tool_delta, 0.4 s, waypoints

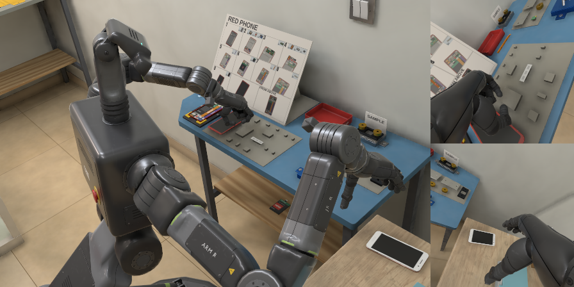R 239 746 756, 0 100 0, 89 0 46, 96, tips 15 -12 123, 21 106 124, 4 106 125, -13 107 122, -28 104 102. L -33 961 1358, 3 100 1, -99 3 -12, 8, tips 17 -30 106, 18 -63 108, 6 -43 75, -10 -40 66, -22 -39 60. Base. Camera 993, -7 60 79, 99 12 0

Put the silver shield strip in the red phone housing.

R500500500 L560466507498499447501t500500500i500500500m500500500r500500500l500500500 B500500500
